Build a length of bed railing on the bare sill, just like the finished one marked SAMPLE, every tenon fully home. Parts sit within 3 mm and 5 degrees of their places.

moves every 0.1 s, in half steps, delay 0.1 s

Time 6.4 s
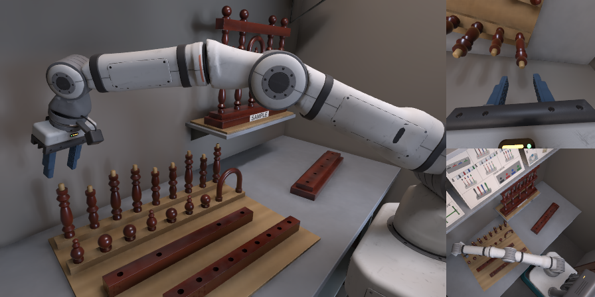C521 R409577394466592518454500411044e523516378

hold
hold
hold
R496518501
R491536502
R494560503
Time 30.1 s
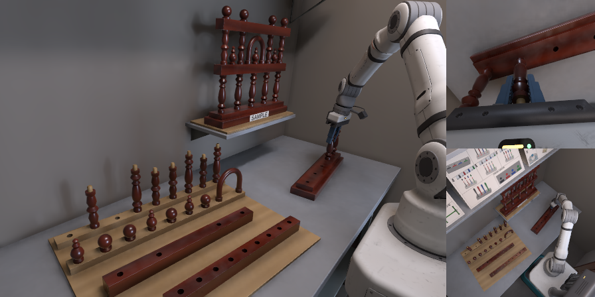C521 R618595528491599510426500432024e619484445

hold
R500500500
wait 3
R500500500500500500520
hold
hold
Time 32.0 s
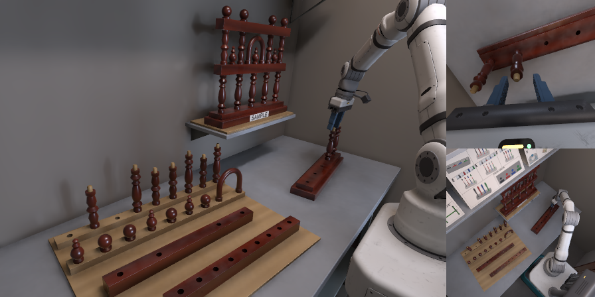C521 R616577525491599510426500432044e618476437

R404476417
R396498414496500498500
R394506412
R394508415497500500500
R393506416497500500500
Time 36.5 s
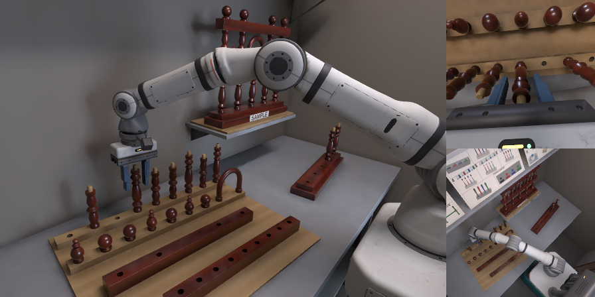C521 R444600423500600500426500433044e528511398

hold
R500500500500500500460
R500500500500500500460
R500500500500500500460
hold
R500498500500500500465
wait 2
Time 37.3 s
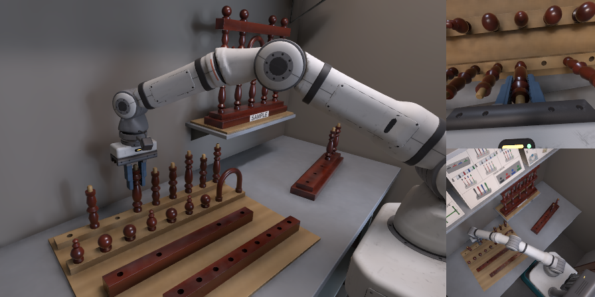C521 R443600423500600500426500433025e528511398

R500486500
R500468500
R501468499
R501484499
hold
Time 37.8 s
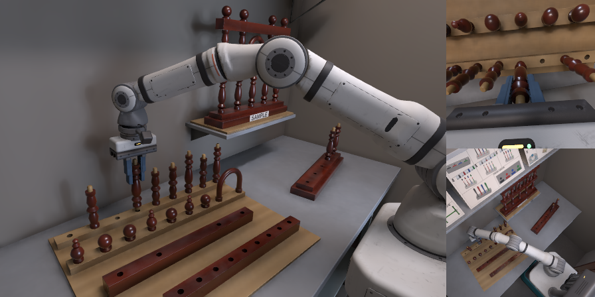C521 R443596423500600500426500433024e529509398

hold
R500480500
R500456500
R503424500
R504400502
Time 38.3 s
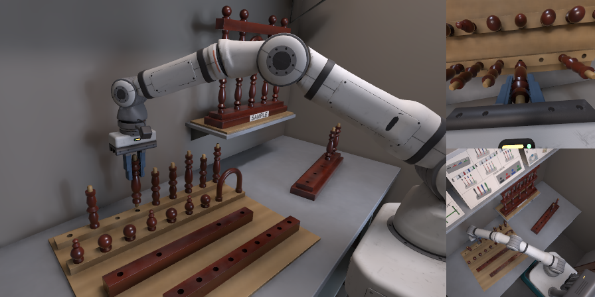C521 R443592423500600500426500433024e530508398

R514382506
R530382516
R565408533
R596442550
R616480560
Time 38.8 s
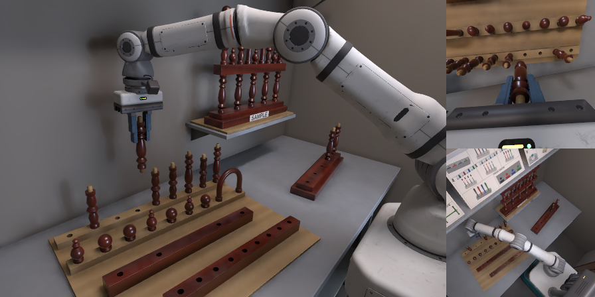C521 R450565427500600501426500433024e538495398

R620502562
R620514562
R618516563
R620516562
R620516562
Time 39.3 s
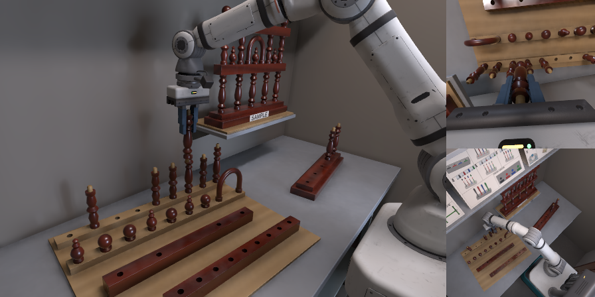C521 R480565442499600500426500433024e559476402

R618516563
R620516564
R620516564
R620516562
R620516562
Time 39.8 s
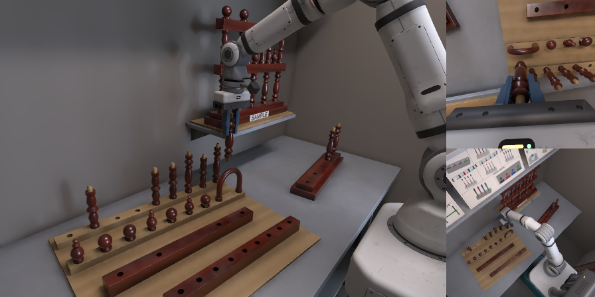C521 R511569458499600500426500433024e575468406

R618516563
R618518563
R618516563
R618516563
R620516564
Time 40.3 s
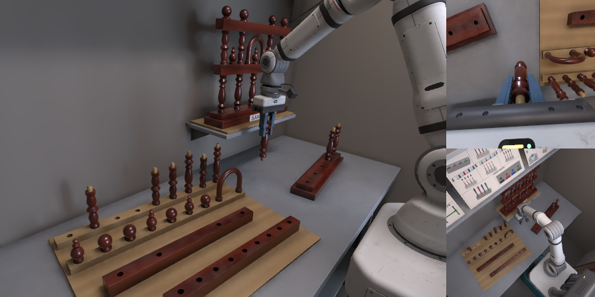C521 R542574474499600500426499433024e588465411

R621518563
R620518564
R618516563
R618516563
R620516564
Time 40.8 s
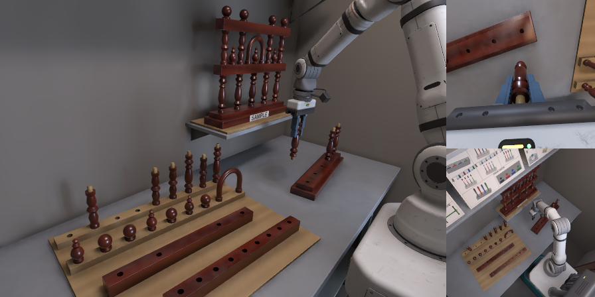C521 R572578490499600500426499433024e599466419

R617518564
R607518559
R594518550
R569516538
R543516523
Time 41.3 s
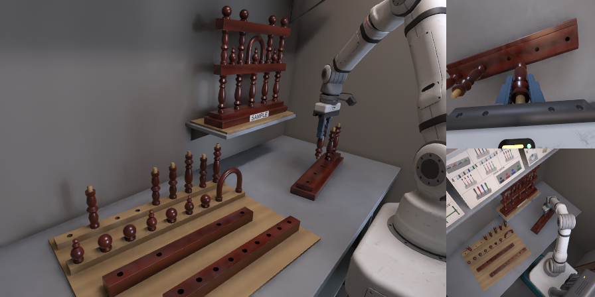C521 R601583505499600500426499433024e609471429

R519510512
hold
hold
hold
hold
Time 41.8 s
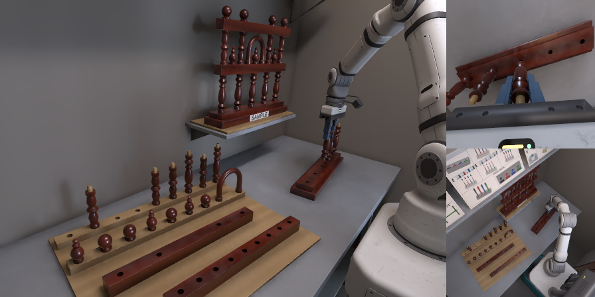C521 R607585508500600500426500433024e612472432

R499508501
R496514501
R496520501
R499522501
R500524500
R500524500
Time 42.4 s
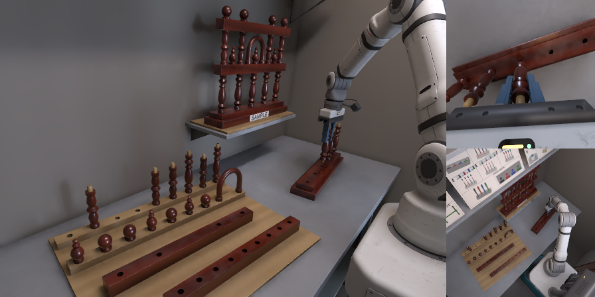C521 R606589509500600500426500433024e611474434

R500522500
R500520500
R500520500
R500518500
R500512500
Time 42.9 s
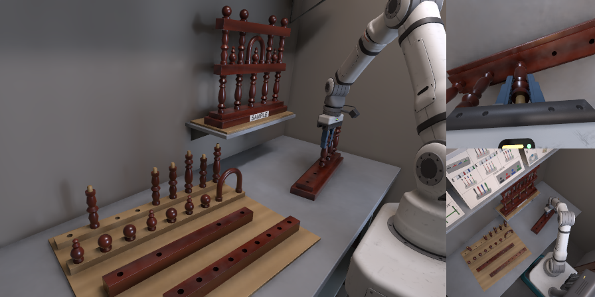C521 R606595509500600500426500433024e611476437

hold
hold
R500500500
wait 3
R500500500500500500520
hold
hold
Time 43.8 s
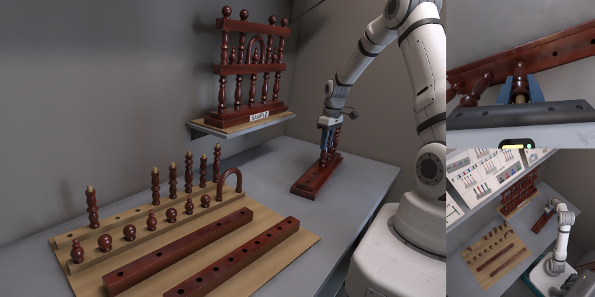C521 R606596509500600500426500433024e611477437

hold
hold
hold
R500494500
R500480500
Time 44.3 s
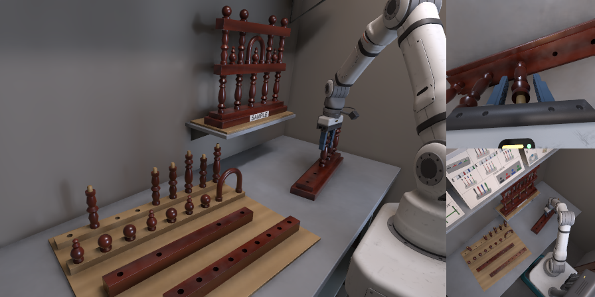C521 R606596509500600500426500433044e611477438

R500458500
R499432499
R489412491
R464402475
R437412457
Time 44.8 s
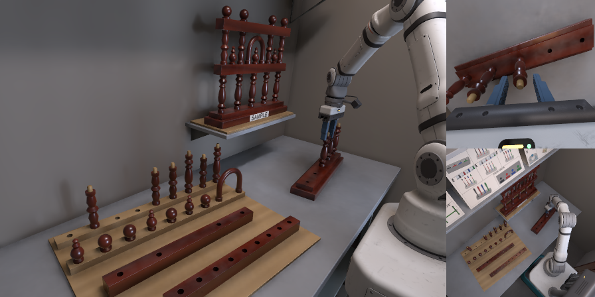C521 R605583508500600500426500433044e611472431

R411442440
R395476431
R388498426
R388506426
R388510426
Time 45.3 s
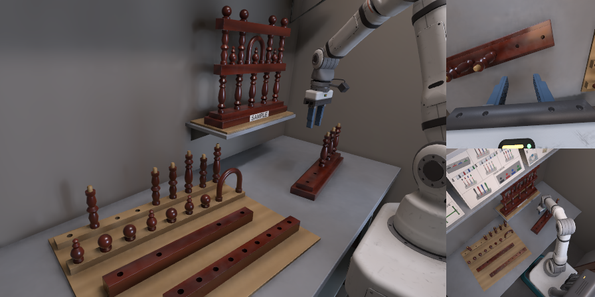C521 R583570493500600500426501433044e604463416

R388510426
R386510425
R386510425
R386512425
R388512426
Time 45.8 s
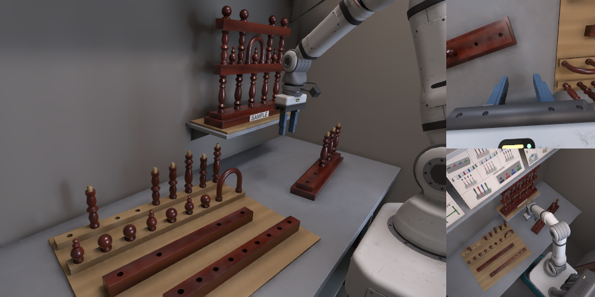C521 R554572474501600500426501433044e594462408

R388510426
R386510427
R382510431
R379510440
R374512455
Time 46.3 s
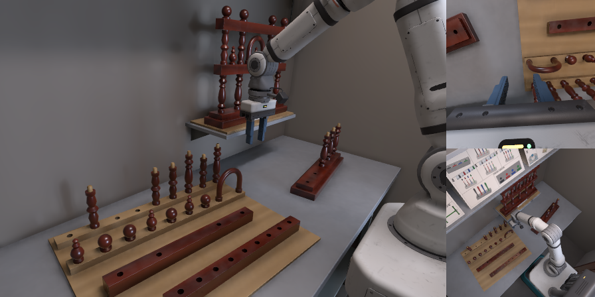C521 R525575456501600501426501433044e582464403

R368512473
R366512494
R369512510
R383512519
R405514520
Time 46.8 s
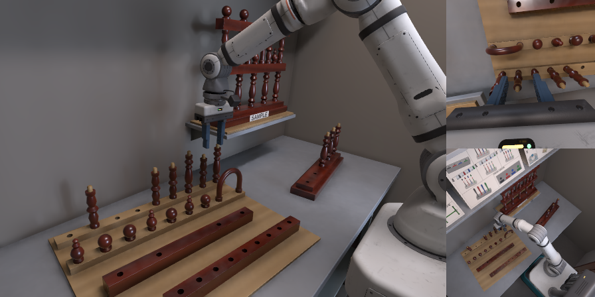C521 R492577450501600500426501433044e562475406

R434516516
R460514512
R481508506
hold
hold
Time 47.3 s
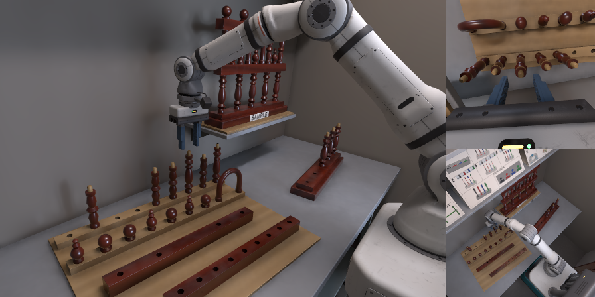C521 R476580453500600500426500433044e551486410

R501514499
R503532497
R503550497
R501558499
R500562500
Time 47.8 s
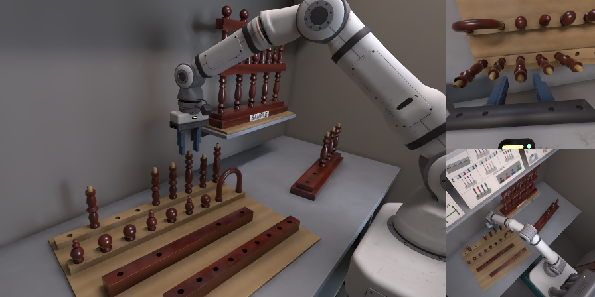C521 R477586453500600500426500433044e550488411

R500560500
R500546500
R501532501
R501516501
hold
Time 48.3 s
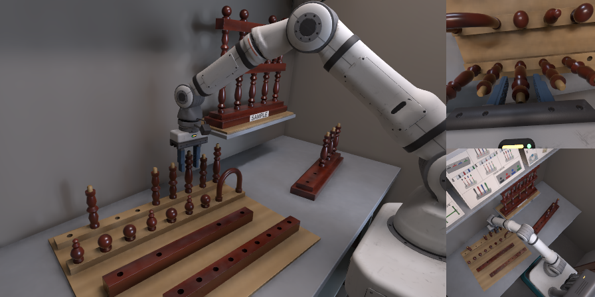C521 R477600453500600500426500433044e546493413

hold
hold
R500500500500500500460
R500500500500500500460
R500500500500500500460
R500500500500500500464
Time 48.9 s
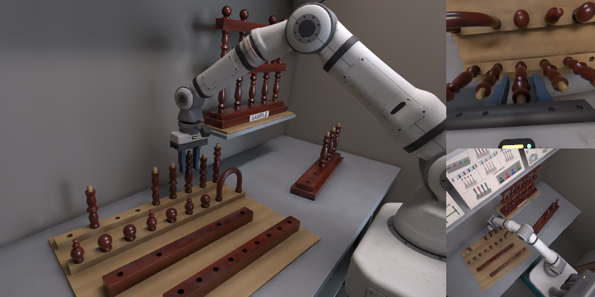C521 R477600453500600500426500433035e546493413

hold
hold
R500490500
R500472500
R500466500
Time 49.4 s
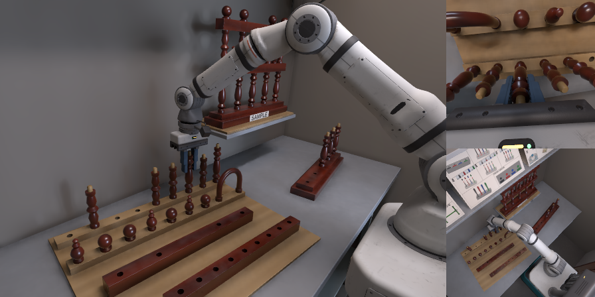C521 R477600453500600500426500433024e546493413

R501478499
hold
hold
R500480500
R500456500
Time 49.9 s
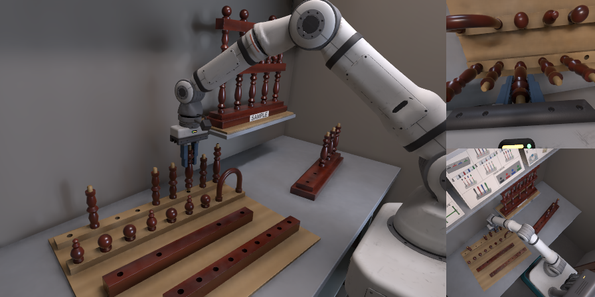C521 R477596453500600500426500433024e547491412

R500424500
R504404499
R517386498
R538386501
R575420503
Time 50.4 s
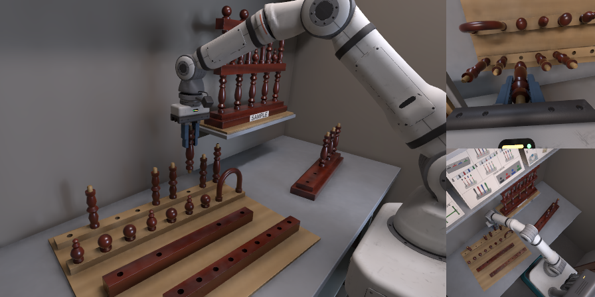C521 R478576453500600500426500433024e553483409

R612464505
R630496507
R634508511
R632516515
R632518521
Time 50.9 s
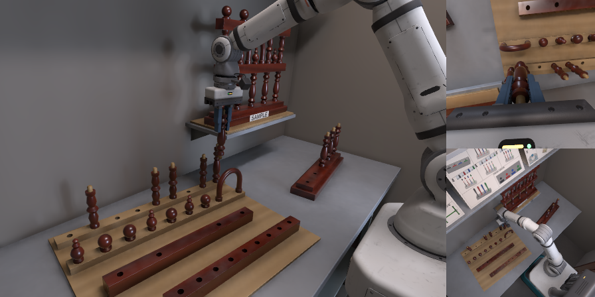C521 R505567455499600500426500433024e573468404

R632518527
R630516534
R628516538
R627516542
R626516548
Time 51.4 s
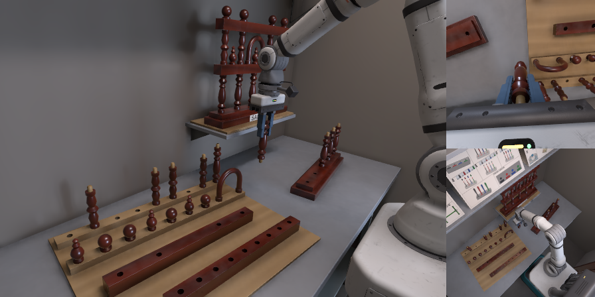C521 R538571462499600500426499433024e590461403

R625518552
R622518557
R620516562
R617516567
R614518570
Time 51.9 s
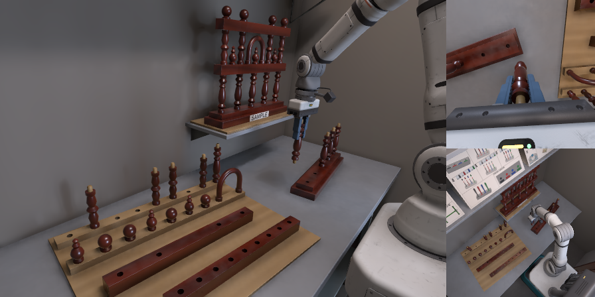C521 R570575475499600500426499433024e600460407

R600524566
R582532555
R552538537
R525536518
R507522507
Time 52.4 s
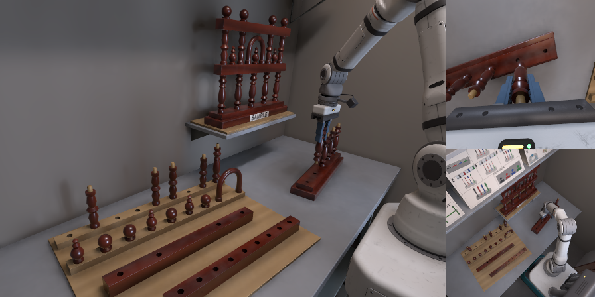C521 R593582489500600499426499433024e607464418

hold
hold
hold
R499508501
R499516501
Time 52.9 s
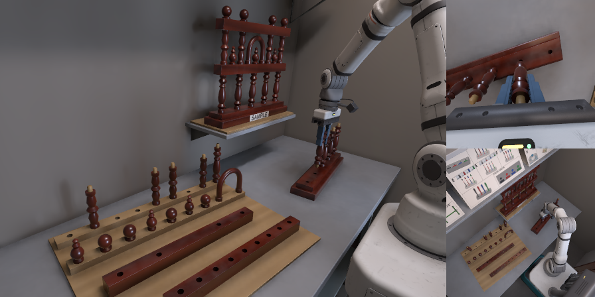C521 R594585490500600500426500433024e607465420

R499520501
R497520500
R499522499
R500524500
R500524500
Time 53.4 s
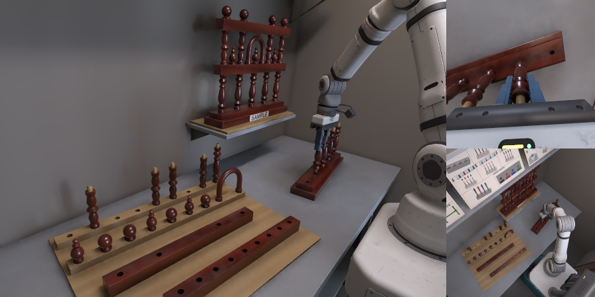C521 R593591490500600500426500433024e606467423

R500522500
R500520500
R500518500
hold
R500506500
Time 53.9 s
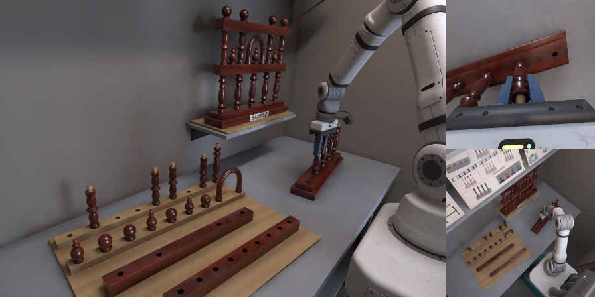C521 R593596490500600500426500433024e605469427

hold
hold
R500500500
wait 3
R500500500500500500520
hold
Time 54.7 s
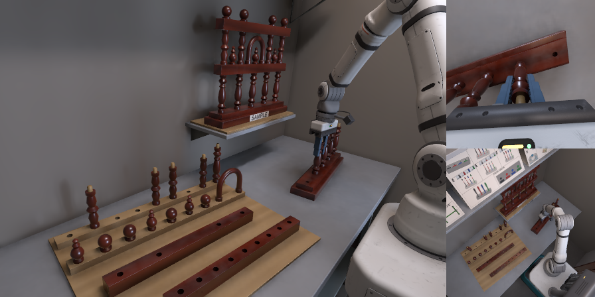C521 R593595490500600500426500433024e605469427

hold
hold
hold
hold
R500494500
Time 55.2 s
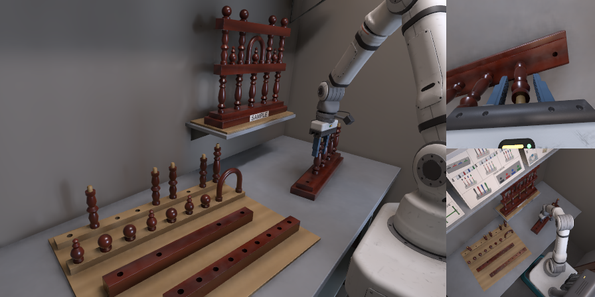C521 R593596490500600500426500433044e605469427

R500478500
R500456500503502500500
R499428501506508500500
R488410495511520501500
R460404482524538503500
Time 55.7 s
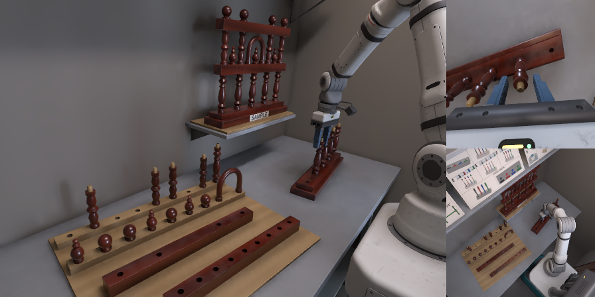C521 R593585490500600503423502436044e606466421

R431420465532550503500
R406452450532550503500
R393484443528546501500
R387504440525544501500
R389512439527542503500
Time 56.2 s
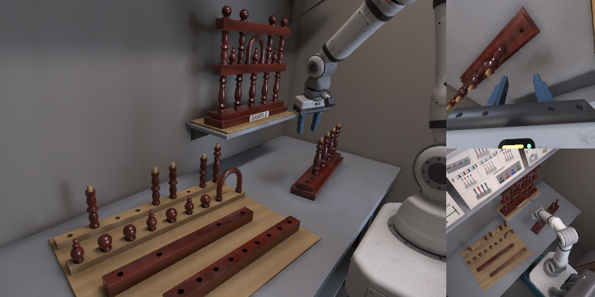C521 R572571480505596528405513473044e604457399

R391514439527542503500
R391516439525540504500
R386516439525542504500
R386516436525542504500
R386514436525542504500
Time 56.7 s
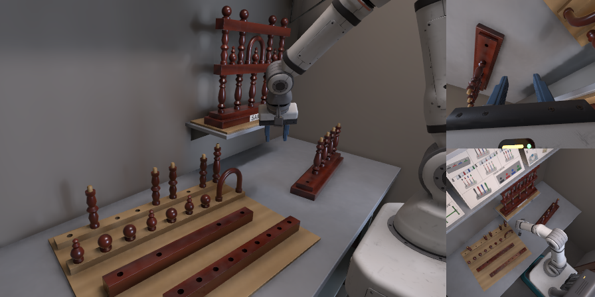C521 R543575463517587546402513512044e590459395

R386514439525540504500
R382516447527542503500
R380518462525542501500
R379520494523538501500
R388520528518530502500
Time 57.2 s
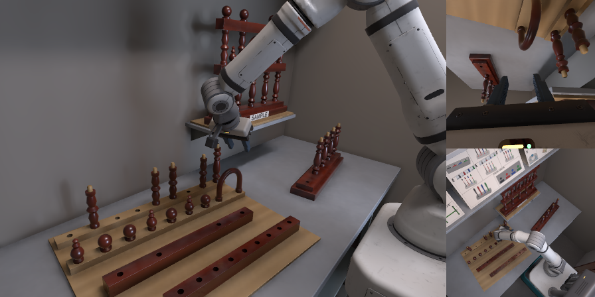C521 R513579451535575556413504549044e562471394

R412520563510516502500
R439518579504504502500
R465516569
R481516544
R492510521
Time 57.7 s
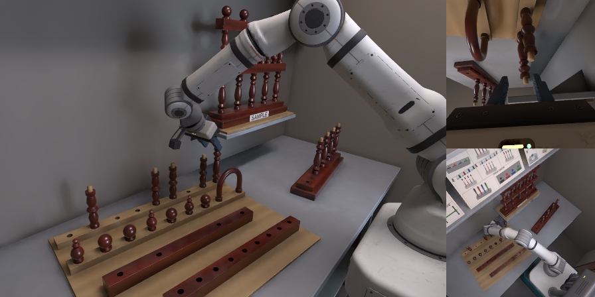C521 R495584465540572557418500558044e544489402

hold
hold
hold
R507512507
R512524516
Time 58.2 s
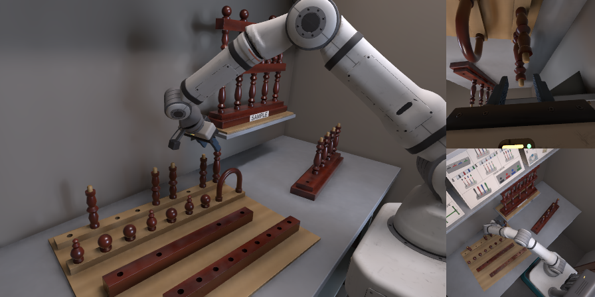C521 R494585467540572557418500557044e543491403

R517534522
R519536524
R517532522
R514528522
R512524516
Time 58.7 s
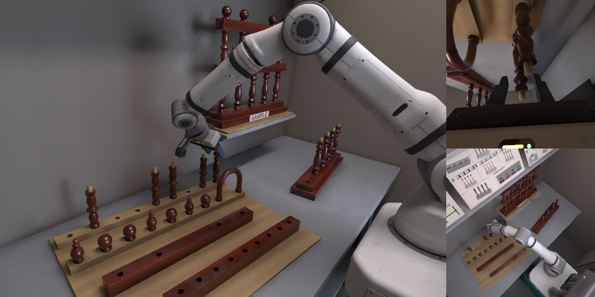C521 R498593472540572557418500557044e542494407

R511520512
R507510507
hold
hold
hold
R500500500500500500460
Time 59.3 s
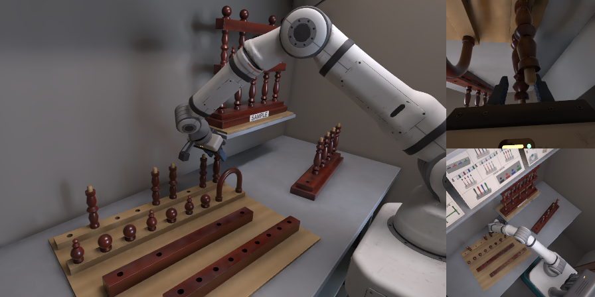C521 R500596475540572557418500557044e542495409

R500500500500500500460
R500500500500500500460
R500498500500500500460
hold
hold
hold
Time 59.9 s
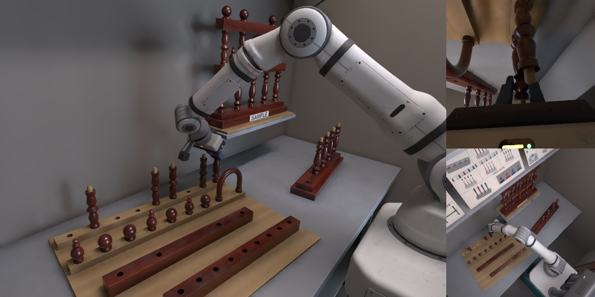C521 R500596475540572557418500557024e542495409

hold
R500490500
R500472500
R501468499
R501480499
hold
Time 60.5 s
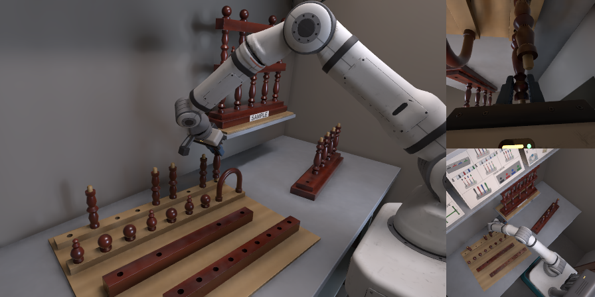C521 R500592475539572557418500557024e543493408

hold
hold
R499498484
R499500469
R499498457
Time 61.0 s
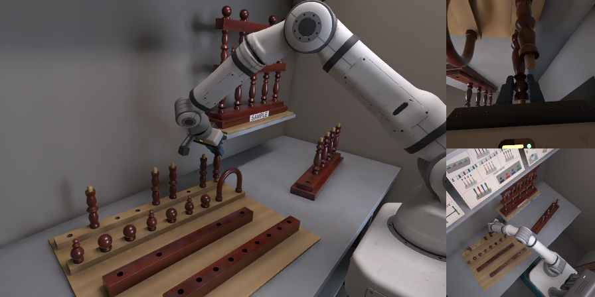C521 R500592473540572557418500557024e544493408

R501496456
R501490462
R499476469
R500446482
R500414492
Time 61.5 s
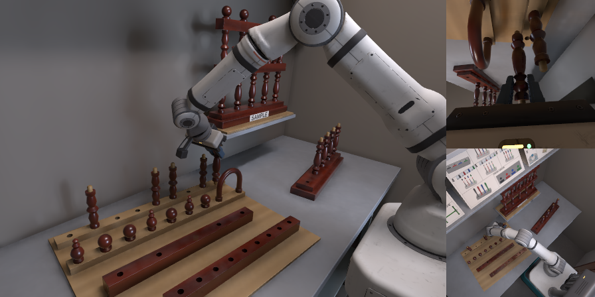C521 R500588463539572557418500557024e544489402

R501386499
R500368500
R501358501
R506360500499500499500
R522382504492496497500
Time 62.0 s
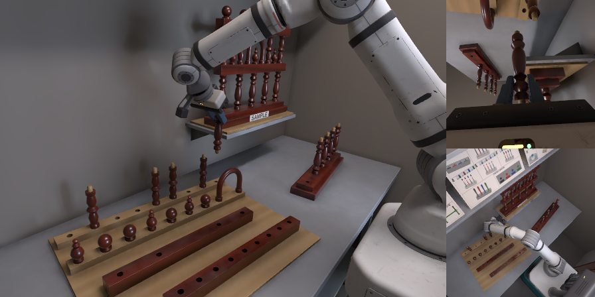C521 R500557463539572557418500557024e555478398

R539412508481490493500
R553464511463482485500
R561512507447474480500
R568546506440468481500
R576558504440466487500
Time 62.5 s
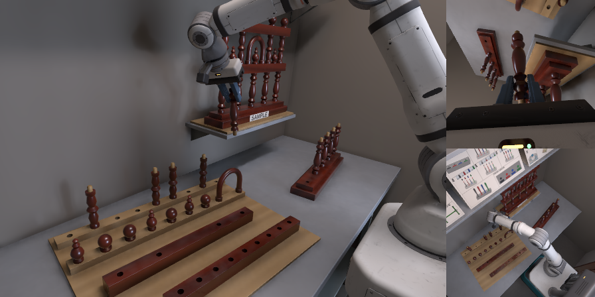C521 R511546465540582540412524540024e566470399

R581560500438464494500
R578560494438462502500
R576554488439462510500
R574550484443460514500
R570546482448460523500
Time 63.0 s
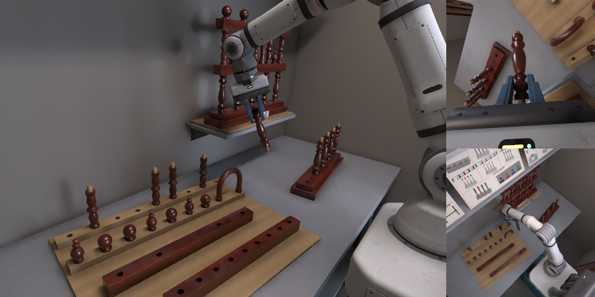C521 R532561463533594503406533493024e576467406

R566542481450460531500
R561536478455460540500
R556530479464460546500
R554528479470460551500
R551524481477462555500
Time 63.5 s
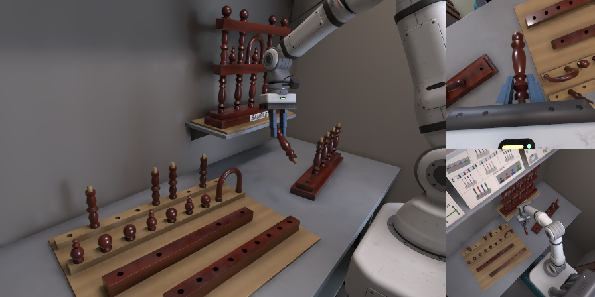C521 R548571458506596473412492453024e588464410

R547520487490466560500
R546514491501468564500
R547510498515472565500
R548510503527476559500
R553510508538480554500
